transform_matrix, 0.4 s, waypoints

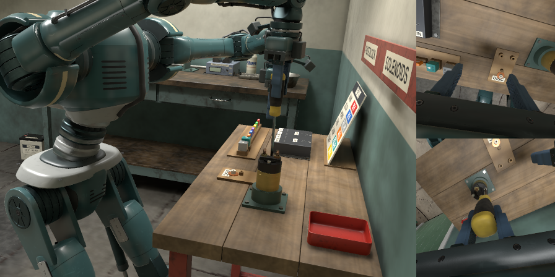R 454 119 271, 0 2 -100, 5 100 2, 29. L 392 290 182, -1 1 -100, 20 -98 -1, 78. Base. Camera 705 -766 428, -41 86 -30, 89 45 6
right matrix: -0.999 0.054 0.002 0.454 0.054 0.998 0.019 0.119 -0.001 0.019 -1.000 0.271; gripper: 0.029
left matrix: 0.979 0.203 -0.011 0.392 0.203 -0.979 0.007 0.290 -0.009 -0.009 -1.000 0.182; gripper: 0.078
base: 0.000 0.000 0.000

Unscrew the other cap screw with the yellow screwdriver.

right matrix: -0.685 -0.728 -0.004 0.453 -0.728 0.685 0.009 0.120 -0.004 0.009 -1.000 0.268; gripper: 0.000
